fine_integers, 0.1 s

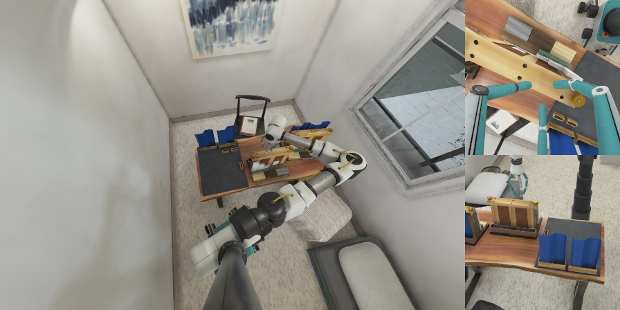R 359 -512 1056, 0 0 -100, 37 93 0, 44, tips 0 -28 199, 25 14 199, -24 14 199. Base. Camera 27 -45 2014, 39 -22 -89, -50 -86 -1
35948,-51248,105582,5887,30818,-2,4389,0,-2849,19893,2462,1380,19935,-2443,1432,19917,0,0,0

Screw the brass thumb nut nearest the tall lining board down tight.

36832,-48648,105528,-3522,31187,30,4394,0,-2933,19889,2502,1361,19926,-2448,1443,19911,7,16,0
